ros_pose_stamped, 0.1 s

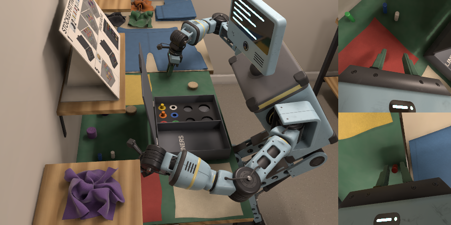R 479 -389 28, 21 0 -98, 0 -100 0, 30. L 682 307 88, 29 -49 -82, -87 -49 -1, 45. Base. Camera 678 1140 1126, -10 -73 -67, -99 10 3
right_pose: {position: {x: 0.4794, y: -0.3887, z: 0.0279}, orientation: {x: -0.994, y: 0.002, z: -0.105, w: 0.001}}
right_gripper: {position: 0.0296}
left_pose: {position: {x: 0.6820, y: 0.3067, z: 0.0880}, orientation: {x: 0.824, y: -0.481, z: 0.261, w: 0.146}}
left_gripper: {position: 0.0449}
base: {forward: 0.0000, left: 0.0000, turn_left: 0.000}

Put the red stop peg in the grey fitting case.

right_pose: {position: {x: 0.4793, y: -0.3885, z: 0.0279}, orientation: {x: -0.994, y: 0.002, z: -0.105, w: 0.001}}
right_gripper: {position: 0.0246}
left_pose: {position: {x: 0.6820, y: 0.3068, z: 0.0880}, orientation: {x: 0.824, y: -0.481, z: 0.261, w: 0.146}}
base: {forward: -0.0001, left: 0.0000, turn_left: 0.000}
